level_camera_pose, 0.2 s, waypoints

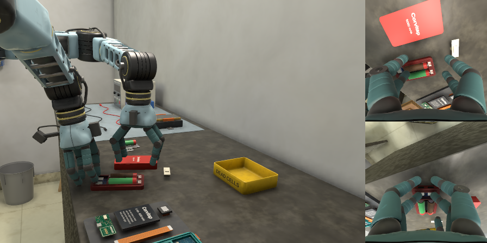R -210 289 598, 20 98 3, -13 0 99, 17, tips 19 -17 131, 19 17 131, -19 17 131, -19 -16 131. L -100 254 645, 0 100 0, 99 0 -13, 67, tips 19 42 131, 19 -42 132, -19 -42 131, -19 42 131. Base. Camera 1178, 1 24 97, 100 -5 0
R447572400520598503487500599017t500500500i500500500m500500500r500500500 L475563411500600500599500487067t500500500i500500500m500500500r500500500 B500500500

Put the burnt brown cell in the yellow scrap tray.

R447574399519598503487500599017m500504502r500493502 L469565410500600500600500507068i500499500r500501500
